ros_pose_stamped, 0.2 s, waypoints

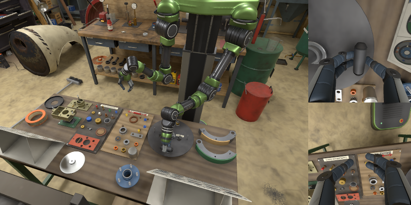R 306 -455 171, 0 0 -100, 1 100 0, 27, tips 0 -23 145, 12 22 147, -12 22 147. L 643 -58 65, 0 3 -100, 100 2 0, 21, tips 0 19 145, 12 -19 146, -12 -18 146. Base. Camera 1234 68 998, -70 -23 -68, -31 95 -1
right_pose: {position: {x: 0.3059, y: -0.4555, z: 0.1713}, orientation: {x: 0.006, y: 1.000, z: 0.000, w: 0.002}}
right_gripper: {position: 0.0275}
right_thumb: {thumb_x: 0.0000, thumb_y: -0.0228, thumb_z: 0.1452}
right_index: {index_x: 0.0115, index_y: 0.0219, index_z: 0.1467}
right_middle: {middle_x: -0.0115, middle_y: 0.0216, middle_z: 0.1465}
left_pose: {position: {x: 0.6428, y: -0.0578, z: 0.0652}, orientation: {x: -0.701, y: -0.713, z: -0.010, w: 0.011}}
left_gripper: {position: 0.0205}
left_thumb: {thumb_x: 0.0000, thumb_y: 0.0191, thumb_z: 0.1446}
left_index: {index_x: 0.0115, index_y: -0.0186, index_z: 0.1458}
left_middle: {middle_x: -0.0115, middle_y: -0.0184, middle_z: 0.1457}
base: {forward: 0.0000, left: 0.0000, turn_left: 0.000}

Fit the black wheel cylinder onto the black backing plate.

right_pose: {position: {x: 0.3059, y: -0.4557, z: 0.1713}, orientation: {x: 0.006, y: 1.000, z: 0.000, w: 0.002}}
right_gripper: {position: 0.0277}
right_thumb: {thumb_x: 0.0000, thumb_y: -0.0224, thumb_z: 0.1452}
right_index: {index_x: 0.0115, index_y: 0.0225, index_z: 0.1467}
right_middle: {middle_x: -0.0115, middle_y: 0.0217, middle_z: 0.1465}
left_pose: {position: {x: 0.6416, y: -0.0581, z: 0.0654}, orientation: {x: -0.702, y: -0.712, z: -0.009, w: 0.011}}
left_gripper: {position: 0.0192}
left_thumb: {thumb_x: 0.0000, thumb_y: 0.0192, thumb_z: 0.1446}
left_index: {index_x: 0.0115, index_y: -0.0196, index_z: 0.1463}
left_middle: {middle_x: -0.0115, middle_y: -0.0194, middle_z: 0.1462}
base: {forward: -0.0001, left: 0.0000, turn_left: 0.000}
